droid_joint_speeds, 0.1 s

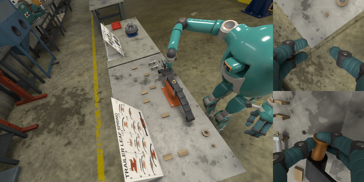R joints 92 73 -84 107 -103 89 136, 474 -337 63, 2 -34 -94, -18 92 -34, 6, tips 0 -12 144, 12 5 141, -12 18 147. L joints 90 111 -54 132 -82 86 -86, 386 372 254, 28 13 -95, -64 -71 -28, 35, tips 0 27 146, 12 -25 147, -12 -25 147. Torso joints 443. Base. Camera 840 476 864, -4 -64 -77, -95 26 -17

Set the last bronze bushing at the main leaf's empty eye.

[0.01, 0.03, -0.02, -0.02, 0.00, -0.02, -0.67, 1.00, 0.000, 0.000, 0.000, 0.000, 0.000, 0.000, 0.000, 0.000, 0.000, 0.00, 0.00, 0.00, 0.00, 0.00, 0.00, 0.00, 0.72, 0.000, 0.000, 0.000, 0.000, 0.000, 0.000, 0.000, 0.000, 0.000, 0.000, 0.000, 0.000, 0.00]
